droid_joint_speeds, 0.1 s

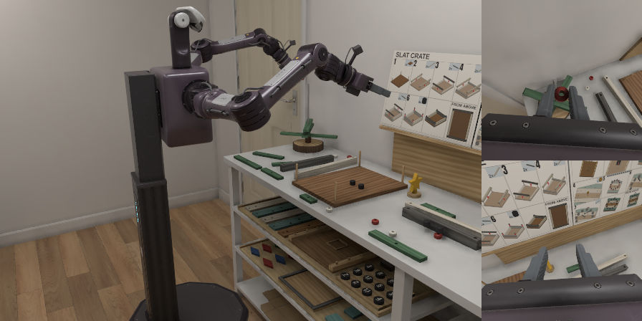R joints 100 86 -72 107 -59 -24 -67, 601 -463 421, 88 -19 -43, -21 -98 0, 44. L joints 125 47 -117 67 -51 20 -80, 729 327 381, 67 -24 -71, -34 -94 0, 21. Torso joints 728. Base. Camera -336 -1654 668, 33 89 -30, 93 -36 -4

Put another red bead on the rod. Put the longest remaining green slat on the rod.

[0.00, 0.01, 0.00, 0.01, 0.00, 0.00, 0.00, 0.60, -0.04, -0.02, -0.01, -0.08, 0.03, 0.03, -0.04, 1.00, 0.000, 0.000, 0.000, 0.00]
